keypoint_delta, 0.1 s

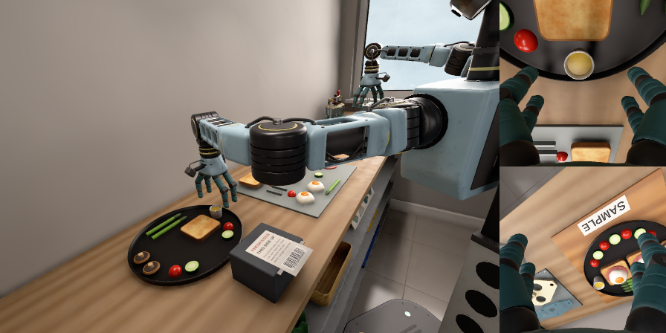R 534 199 1096, 0 100 0, -94 0 -35, 112, tips 19 -66 131, 19 66 131, -19 66 131, -19 -66 131. L -131 352 616, -1 100 0, -79 0 61, 93, tips 19 55 131, 19 -55 131, -19 -55 132, -19 55 131. Base. Camera 418, -3 39 92, 100 8 0

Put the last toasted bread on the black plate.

R500500500500499499500499499 L535500558498500503504500496t500500500i500499500m500500500r500500500 B500500500
